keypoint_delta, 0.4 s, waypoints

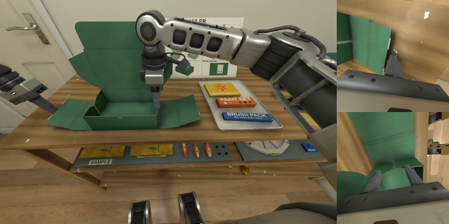R -40 260 323, -1 100 1, 3 1 -100, 64. L -447 311 309, 33 94 1, -94 33 -2, 0. Base. Head -8 46. Camera 1143, 0 72 70, 100 0 0

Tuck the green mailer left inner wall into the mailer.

R499516501502501501503498492 L513476502543488502564462502 B500500500
